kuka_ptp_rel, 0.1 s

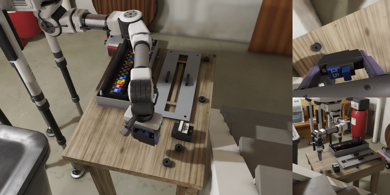R joints 10 96 89 76 84 92 23, 648 -454 118, 1 0 -100, -95 33 -1, 75. Torso joints 603. Base. Camera 711 -936 856, -7 67 -74, 100 7 -4

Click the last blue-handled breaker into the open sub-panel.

PTP_REL {A1 -4.34, A2 0.40, A3 -0.29, A4 5.58, A5 -0.66, A6 -0.32, A7 -10.21}
GRIP(65.4)
